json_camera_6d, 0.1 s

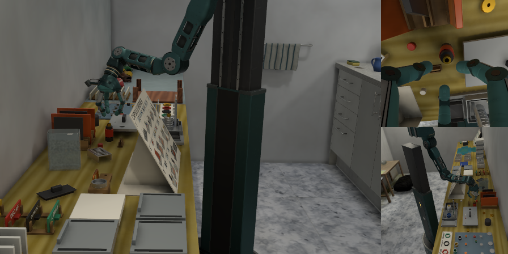R -344 -63 1987, -3 96 27, 60 -20 77, 43, tips 0 -30 151, 26 15 151, -26 15 151. Base. Camera 620, 3 -96 -27
{"arm": {"position": [-0.344, -0.063, 1.987], "rotation": [-0.796, -0.185, 0.576, 0.605, -0.196, 0.772], "gripper": 0.043, "thumb": [0.000, -0.030, 0.151], "index": [0.026, 0.015, 0.151], "middle": [-0.026, 0.015, 0.151]}, "base": [0.000, 0.000, 0.000]}

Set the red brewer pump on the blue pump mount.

{"arm": {"position": [-0.347, -0.053, 1.998], "rotation": [-0.785, -0.197, 0.587, 0.618, -0.197, 0.761], "gripper": 0.031, "thumb": [0.000, -0.023, 0.150], "index": [0.018, 0.010, 0.149], "middle": [-0.018, 0.010, 0.149]}, "base": [0.000, 0.000, 0.000]}
